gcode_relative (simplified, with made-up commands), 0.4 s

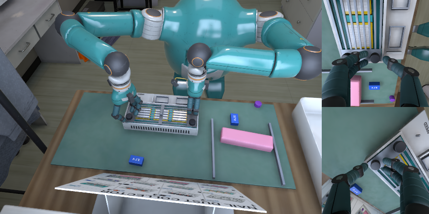R 466 -275 872, 0 0 -100, -79 62 0, 33, tips 0 -26 146, 12 24 147, -12 24 147. L 402 -40 870, -1 0 -100, -100 8 1, 33, tips 0 26 146, 12 -24 147, -12 -25 146. Base. Camera 966 -76 1519, -64 -10 -76, -11 99 -3

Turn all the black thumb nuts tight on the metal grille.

T1 G91 G1 X-0.3 Y-0.5 Z-0.9 A0.1 B0.0 C46.7 S32.6
T2 G91 G1 X0.4 Y0.4 Z0.6 A0.0 B-0.5 C45.8 S33.1
